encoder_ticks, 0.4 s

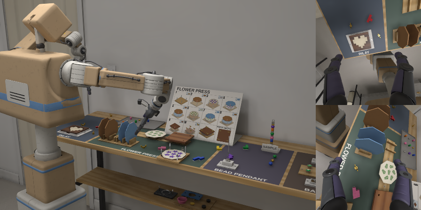R joints 77 58 -88 89 -57 27 95, 406 -259 134, 2 66 -75, 86 37 35, 126, tips 0 -74 146, 0 74 147. L joints 124 20 -111 106 -73 28 -96, 370 176 261, 0 0 -100, 0 -100 0, 126, tips 0 75 146, 0 -74 147. Torso joints 597. Base. Camera -870 -1413 692, 75 61 -26, 63 -78 -1
2928,2707,1050,3066,1395,2357,3132,126,0,-74,146,0,74,147,3460,2280,781,3259,1222,2362,959,126,0,75,146,0,-74,147,597,0,0,2048

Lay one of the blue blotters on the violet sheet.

2879,2563,1044,2893,1396,2498,3333,126,0,-74,146,0,74,146,3462,2280,782,3260,1221,2364,961,126,0,75,146,0,-74,147,596,0,0,2048
